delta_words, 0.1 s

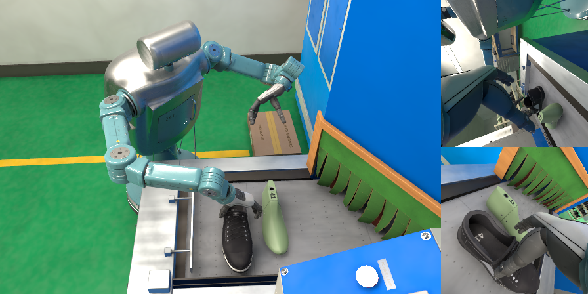R 30 1030 672, -11 99 0, 99 11 12, 96, tips 16 -10 123, 21 106 124, 4 104 126. L 149 936 1014, 3 58 -81, 100 4 7, 96, tips 15 12 123, 21 -106 124, 4 -106 125. Camera 1135, -2 73 69, 100 3 0

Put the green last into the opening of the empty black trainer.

R right 28 up 29 away 22 tipnear 4 tipright 1t500500500i500500500m500500500 L left 1 down 1 away 1 cw 2 tipright 2
